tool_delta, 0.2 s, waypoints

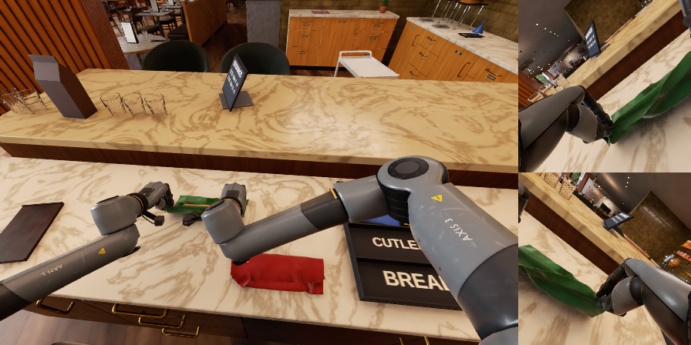R -82 544 383, 2 97 24, 8 -25 97, 0, tips 16 39 124, 24 51 125, 6 51 125, -13 48 121. L -299 566 405, 2 97 23, -9 23 -97, 0, tips 15 -38 124, 24 -48 124, 6 -50 125, -13 -48 121. Base. Head 6 46. Camera 644, 0 72 70, 100 0 0

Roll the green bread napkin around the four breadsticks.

R499515500502500500501t504527488i499484493m500492496r499501500 L499488499498500500500t507468486i499516493m500511494r499499500 B500500500
